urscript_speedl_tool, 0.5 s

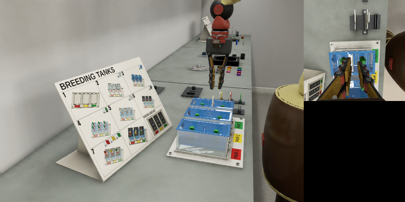R 250 315 1058, 0 100 -1, 95 0 -30, 16. Base. Camera 479, 0 34 94, 100 1 0

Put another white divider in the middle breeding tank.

speedl(in_tool([0.219, 0.084, 0.013, 0.00, 0.00, 0.00]), a=5)
rq_move(224)
set_base([0.000, 0.000, 0.000])
